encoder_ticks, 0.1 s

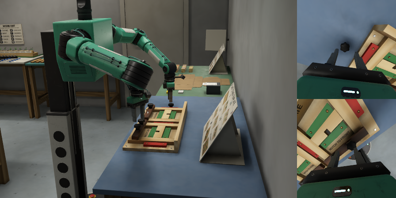R joints 77 31 -113 132 -120 76 -41, 332 -90 116, 1 0 -100, -53 -85 -1, 47. L joints 65 75 -100 111 70 -61 56, 434 433 62, 0 0 -100, 24 -97 0, 52. Torso joints 799. Base. Camera 678 -1617 681, -18 94 -29, 98 18 -3
2920,2400,765,3545,688,2918,1580,47,2790,2905,912,3314,2845,1352,2682,52,799,0,0,2048

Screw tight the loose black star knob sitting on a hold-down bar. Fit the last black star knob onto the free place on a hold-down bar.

2958,2403,723,3551,693,2880,1339,47,2780,2902,918,3294,2851,1360,2739,52,799,0,0,2048
